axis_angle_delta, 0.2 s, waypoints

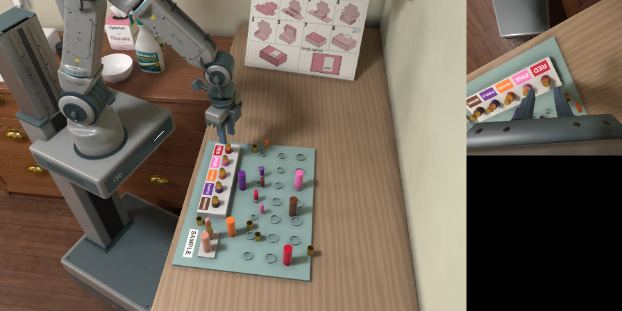R 428 149 100, 1 0 -100, 0 100 0, 32. Camera 927 -548 912, -39 57 -72, 86 51 -6

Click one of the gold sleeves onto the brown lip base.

position: 2.9 -2.9 1.4; rotation: -0.32 0.89 0.33 0.1
